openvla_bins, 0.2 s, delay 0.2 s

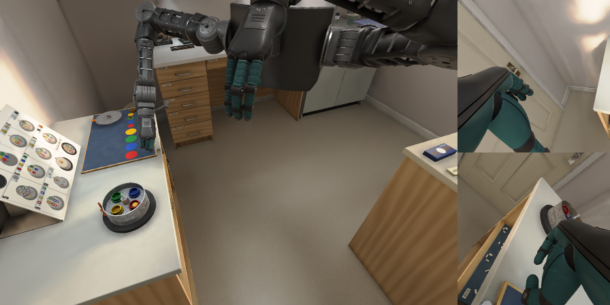R -329 -15 970, -17 78 60, 24 62 -75, 9, tips 17 30 106, 17 64 108, 6 43 74, -10 40 66. L 31 -104 414, 4 74 67, 42 -62 66, 96, tips 15 12 123, 21 -106 124, 4 -106 125, -13 -107 122. Base. Camera 1537, -4 -74 -67

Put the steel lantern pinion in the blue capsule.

128 129 140 128 126 127 24 128 128 128 128 128 128 128 128 128 128 128 128 128 128 128 128 128 128 255 128 128 128 128 128 128 128 128 128 128 128 128 128 128 128
